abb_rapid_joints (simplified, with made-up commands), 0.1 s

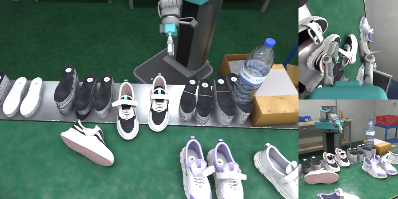R joints -37 11 11 15 -35 -95, 563 421 1113, 57 61 -55, 53 24 81, 32. Torso joints 721. Camera 1086 860 1732, -40 -43 -81, -73 68 0
MoveAbsJ [-36.9,11.4,11.5,15.1,-35.0,-95.0], v10, fine, tool0;
g_MoveTo 31.8;
Set_torso [720.8];

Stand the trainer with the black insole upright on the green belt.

MoveAbsJ [-35.6,13.7,13.7,14.9,-32.3,-102.5], v150, fine, tool0;
Set_torso [722.6];
